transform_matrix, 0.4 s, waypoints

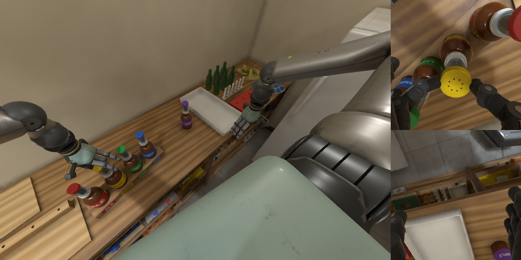R 360 -502 1098, 0 -1 -100, 0 100 -1, 126, tips 0 -75 145, 23 74 147, 0 74 147, -23 74 147. L 531 196 1106, 0 -1 -100, 41 91 -1, 34, tips 0 26 143, 23 -78 145, 0 -25 146, -23 -80 145. Base. Camera 118 -40 1655, 52 -32 -79, -52 -85 0
right matrix: -1.000 0.000 -0.001 0.360 0.000 1.000 -0.011 -0.502 0.001 -0.011 -1.000 1.098; gripper: 0.126; thumb: 0.000 -0.075 0.145; index: 0.023 0.074 0.147; middle: 0.000 0.074 0.147; ring: -0.023 0.074 0.147
left matrix: -0.914 0.406 -0.004 0.531 0.406 0.914 -0.011 0.196 -0.001 -0.011 -1.000 1.106; gripper: 0.034; thumb: 0.000 0.026 0.143; index: 0.023 -0.078 0.145; middle: 0.000 -0.025 0.146; ring: -0.023 -0.080 0.145
base: 0.000 0.000 0.000

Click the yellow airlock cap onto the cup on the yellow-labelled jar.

right matrix: -1.000 0.001 -0.001 0.361 0.001 1.000 -0.011 -0.503 0.001 -0.011 -1.000 1.097
left matrix: -0.914 0.406 -0.004 0.532 0.406 0.914 -0.010 0.195 0.000 -0.010 -1.000 1.103; gripper: 0.019; thumb: 0.000 -0.016 0.119; middle: 0.000 0.033 0.101
